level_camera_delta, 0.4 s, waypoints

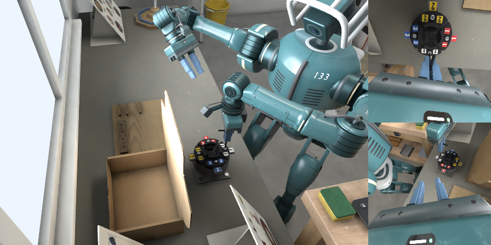R 52 601 832, 53 70 -48, -68 0 -74, 28. L 153 717 644, 0 100 0, -6 0 100, 5. Base. Camera 878, 1 71 70, 100 -2 0

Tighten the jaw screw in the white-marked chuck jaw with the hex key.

R500500500 L501492499500496499495
